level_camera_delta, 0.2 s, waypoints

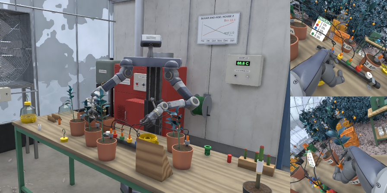R -315 444 1568, 78 37 -51, -54 0 -84, 14, tips 17 27 107, 18 67 107, 7 43 74, -10 40 65, -22 39 59. L -26 492 1623, -83 55 -9, -10 0 99, 13, tips 17 -27 107, 17 -67 108, 6 -43 74, -10 -40 66, -21 -39 59. Base. Camera 624, 0 18 98, 100 -3 0

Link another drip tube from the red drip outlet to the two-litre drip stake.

R487493509501501500499t500499500i500500500m500500500r500500501l500500500 L500500500500500500501t500501500i500500500m500500500r500500499l499500500 B500500500
